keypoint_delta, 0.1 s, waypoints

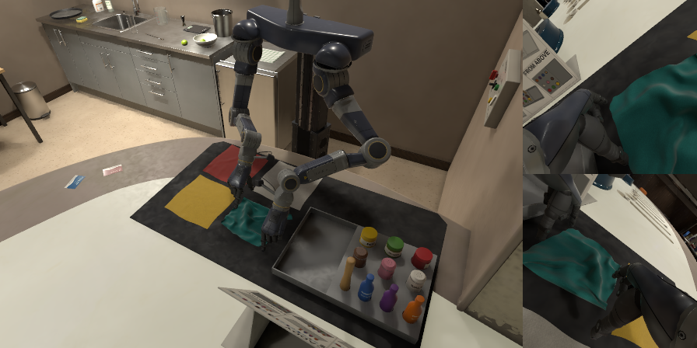R -109 951 915, 3 100 -4, -51 -2 -86, 72, tips 16 -13 123, 15 106 124, 6 44 74, -10 40 66, -21 39 60. L -3 970 733, 4 99 14, 50 -14 85, 72, tips 15 12 123, 15 -106 124, 6 -44 74, -10 -40 66, -21 -39 59. Base. Camera 989, -3 67 74, 100 4 0

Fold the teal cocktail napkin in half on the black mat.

R499486497498500499502501506t500500500i500501500m500500500r500500500l500500500 L500501500503498505497500499t500501500i501500500m500501500r500500500l500500500 B500500500
